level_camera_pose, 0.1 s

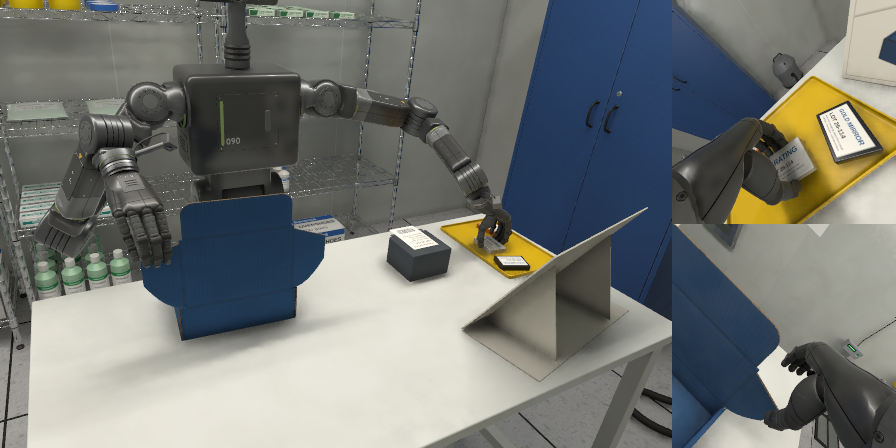R -285 435 730, 12 98 -16, 61 -20 -77, 71, tips 15 4 125, 21 90 126, 4 89 126, -12 90 122, -27 91 109. L 485 636 1219, 0 100 0, -94 -1 -33, 50, tips 15 -13 124, 21 -79 125, 4 -79 125, -13 -78 122, -27 -75 109. Base. Camera 658, 3 45 89, 100 -6 0
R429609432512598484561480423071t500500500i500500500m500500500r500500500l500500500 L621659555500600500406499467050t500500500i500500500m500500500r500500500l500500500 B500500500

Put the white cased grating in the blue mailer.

R429609432512598484561480423070t500501500m500499500l499501499 L616644552500600500404500471035t499485498i500509499m500505499r500502500
